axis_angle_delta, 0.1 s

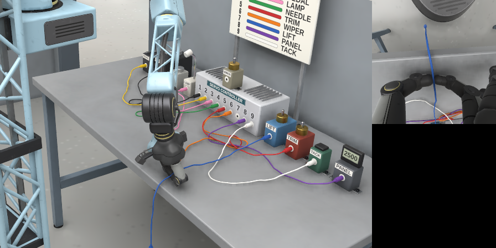R 362 -224 6, 29 6 -95, 23 97 13, 0, tips 0 -13 158, 30 125 157, 0 9 160, -30 122 160. Camera -595 -1159 866, 65 61 -45, 70 -72 4

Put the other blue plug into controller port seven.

position: 0.1 0.1 -0.1; rotation: 0.79 -0.50 -0.36 0.2; gripper: 0.0; thumb: 0.0 0.4 0.0; index: 0.0 -0.1 0.1; middle: 0.0 -0.5 0.0; ring: 0.0 0.3 -0.3
